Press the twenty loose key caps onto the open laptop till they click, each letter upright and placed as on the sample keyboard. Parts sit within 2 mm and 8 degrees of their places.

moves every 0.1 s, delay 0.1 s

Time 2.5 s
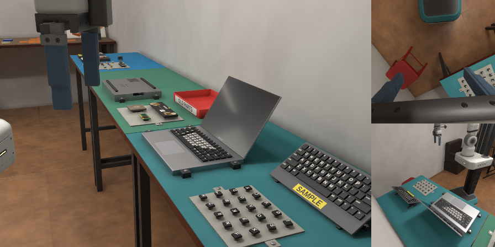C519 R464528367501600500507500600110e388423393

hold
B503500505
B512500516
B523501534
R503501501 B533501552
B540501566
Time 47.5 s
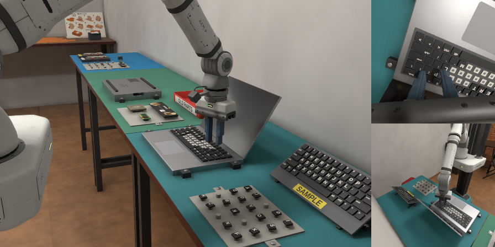C519 R523599502500600500423500564026e474475459

R516499451500471500500
R516500451500472500500
R516500452500472500500
R516500451500472500500
R516501451500471500500
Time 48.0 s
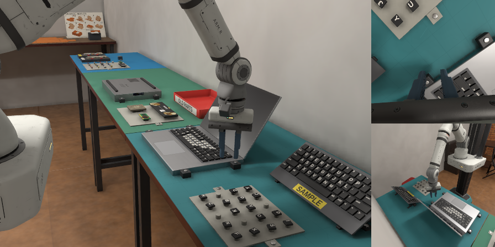C519 R531600477500600501402500518026e480470445

R515504452499472500500
R514509459499475500500
R511515467500479500500
R507517480500485500500
R503516490500491500500
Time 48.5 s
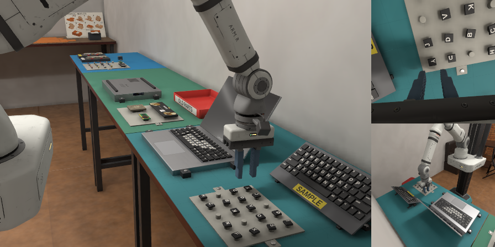C519 R538602456500600500403500476026e486470433

R500510498
R500506500
hold
hold
hold
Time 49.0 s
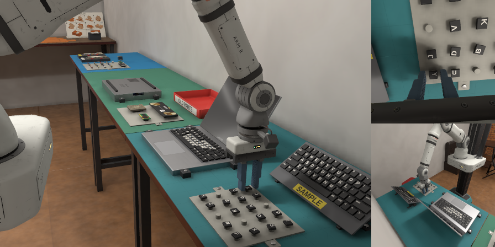C519 R539608452500600500406500465026e489474432

hold
R499500500500500500495
hold
hold
R500499500500500500495
hold
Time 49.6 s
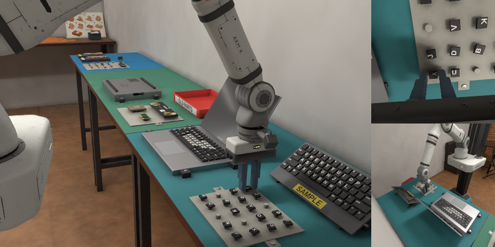C519 R539608452500600500406500465021e488474432

R500500500500500500495
hold
hold
R500498500500502500500
R500495500500505500500
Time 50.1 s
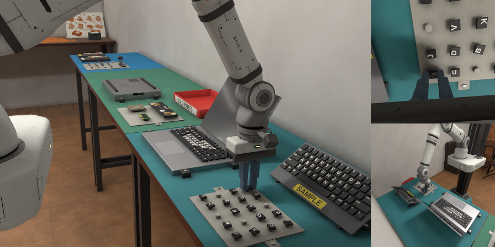C519 R539608452500600500406500466015e488474432

R499492501500510500500
R498490504500516500500
R497489508499522500500
R496490513499527500500
R495492517500530500500
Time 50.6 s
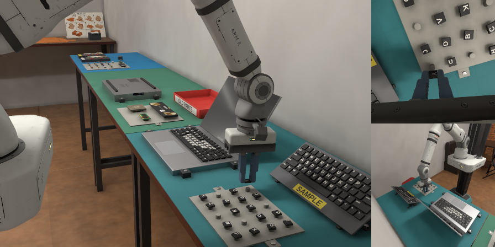C519 R538604454500600500400500492015e487471432

R493495520500531500500
R492497524500532500500
R490498529500532500500
R490499531500531500500
R490500531500531499500
